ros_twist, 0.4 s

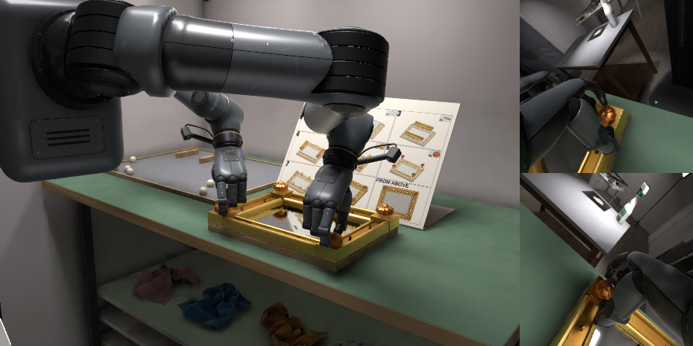R 466 -211 48, -1 -1 -100, -92 -39 1, 25, tips 17 18 108, 27 75 109, 6 44 75, -13 40 66. L 393 46 46, -1 1 -100, 34 94 0, 25, tips 17 -18 108, 27 -75 109, 6 -44 75, -13 -40 66. Base. Camera -112 -860 393, 53 81 -25, 84 -55 1

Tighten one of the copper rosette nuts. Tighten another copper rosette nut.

right_twist: {linear: {x: -0.003, y: 0.000, z: -0.001}, angular: {x: 0.00, y: 0.01, z: 0.18}}
right_gripper: {position: 0.026}
right_thumb: {thumb_x: 0.000, thumb_y: 0.000, thumb_z: 0.000}
right_index: {index_x: 0.000, index_y: 0.000, index_z: 0.000}
right_middle: {middle_x: 0.000, middle_y: 0.000, middle_z: 0.000}
right_ring: {ring_x: 0.000, ring_y: 0.000, ring_z: 0.000}
left_twist: {linear: {x: 0.001, y: 0.001, z: -0.001}, angular: {x: -0.02, y: 0.01, z: 0.18}}
left_gripper: {position: 0.025}
left_thumb: {thumb_x: 0.000, thumb_y: 0.000, thumb_z: 0.000}
left_index: {index_x: 0.000, index_y: 0.000, index_z: 0.000}
left_middle: {middle_x: 0.000, middle_y: 0.000, middle_z: 0.000}
left_ring: {ring_x: 0.000, ring_y: 0.000, ring_z: 0.000}
cmd_vel: {linear: {x: 0.000, y: 0.000}, angular: {z: 0.000}}
